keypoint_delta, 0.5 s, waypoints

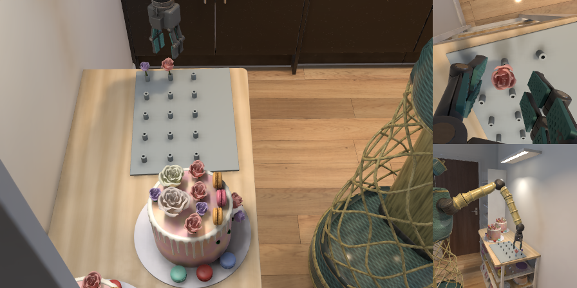R -151 1037 1145, 1 99 -12, 89 -7 -45, 55. Camera 1169, 0 80 60, 100 0 0

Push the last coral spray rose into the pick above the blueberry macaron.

R501503498499499500499500501
